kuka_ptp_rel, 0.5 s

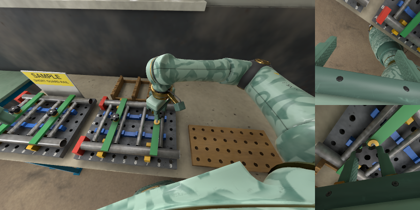R joints 86 32 -81 120 124 -119 -90, 387 -98 151, 0 1 -100, -59 80 1, 34. L joints 169 66 -141 123 -98 114 -172, 348 332 326, 0 -1 -100, 0 -100 1, 110. Torso joints 336. Base. Head -15 51. Camera 141 -19 525, 61 -16 -77, -26 -97 0

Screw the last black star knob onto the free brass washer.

R: PTP_REL {A1 -1.78, A2 -2.98, A3 -0.68, A4 -1.77, A5 -2.18, A6 -0.16, A7 -2.49}
R: GRIP(24.5)
L: PTP_REL {A1 0.03, A2 0.07, A3 -0.07, A4 -0.03, A5 -0.06, A6 0.03, A7 -0.09}
